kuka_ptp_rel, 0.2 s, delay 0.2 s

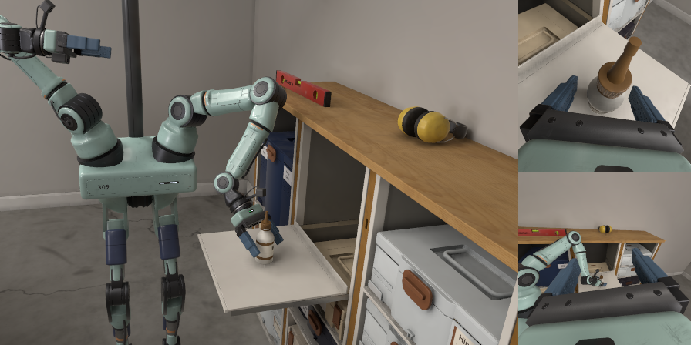R joints -50 -30 -36 119 49 55 73, 264 -90 1282, 27 96 -7, 93 -24 28, 94. L joints 40 49 23 127 22 -66 145, 404 335 743, 65 41 -64, 53 -85 0, 94. Torso joints 319. Camera 1547 -60 1431, -89 28 -36, 28 96 4

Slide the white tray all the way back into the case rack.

R: PTP_REL {A1 -0.02, A2 0.02, A3 -0.05, A4 -0.02, A5 0.01, A6 0.02, A7 -0.02}
L: PTP_REL {A1 -3.58, A2 1.88, A3 1.54, A4 5.02, A5 3.91, A6 -8.61, A7 1.78}
